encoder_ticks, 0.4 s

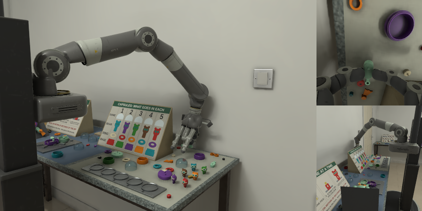R joints 19 67 2 67 -11 61 133, 689 -180 38, -6 13 -99, -99 -14 4, 12, tips 0 -21 158, 30 117 163, 0 15 160, -30 116 164. Torso joints 854. Base. Camera -376 -929 441, 73 67 -15, 67 -74 1
2269,2810,2066,2809,1928,2744,3559,12,0,-21,158,30,117,163,0,15,160,-30,116,164,854,0,0,2048

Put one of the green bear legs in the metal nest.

2268,2801,2064,2814,1928,2751,3557,9,0,-19,157,30,115,165,0,14,159,-30,120,161,854,0,0,2048
